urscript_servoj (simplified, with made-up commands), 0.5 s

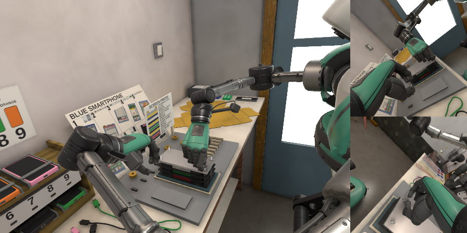R joints 88 29 -86 100 103 -58 -35, 410 73 97, 0 3 -100, -18 98 3, 2, tips 18 33 107, 18 57 108, 6 44 67, -10 42 60, -21 40 54. L joints 54 47 -28 84 112 -90 -64, 505 200 166, 0 -35 -94, 1 94 -35, 17, tips 15 -31 125, 23 -63 125, 6 -63 125, -10 -41 66, -21 -39 59. Torso joints 256. Base. Camera 198 558 494, 47 -79 -38, -87 -48 -9
right: servoj([1.5275, 0.4994, -1.4988, 1.7509, 1.7979, -1.0056, -0.6109])
right: rq_move(249)
right: set_thumb([0.018, 0.033, 0.107])
right: set_index([0.018, 0.057, 0.108])
right: set_middle([0.006, 0.044, 0.067])
right: set_ring([-0.010, 0.042, 0.060])
right: set_little([-0.021, 0.040, 0.054])
left: servoj([0.9456, 0.8137, -0.4841, 1.4698, 1.9464, -1.5735, -1.1144])
left: rq_move(210)
left: set_thumb([0.015, -0.031, 0.125])
left: set_index([0.023, -0.063, 0.125])
left: set_middle([0.006, -0.063, 0.125])
left: set_ring([-0.010, -0.041, 0.066])
left: set_little([-0.021, -0.039, 0.059])
set_torso([0.256])
set_base([0.000, 0.000, 0.0000])

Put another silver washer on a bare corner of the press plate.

right: servoj([1.5257, 0.5062, -1.4968, 1.7574, 1.7972, -1.0061, -0.6113])
right: rq_move(254)
right: set_thumb([0.018, 0.036, 0.106])
right: set_index([0.018, 0.054, 0.107])
right: set_middle([0.006, 0.044, 0.068])
right: set_ring([-0.010, 0.041, 0.061])
right: set_little([-0.021, 0.041, 0.055])
left: set_middle([0.006, -0.062, 0.125])
left: set_ring([-0.010, -0.040, 0.065])
left: set_little([-0.022, -0.040, 0.059])
set_base([0.000, 0.000, 0.0002])
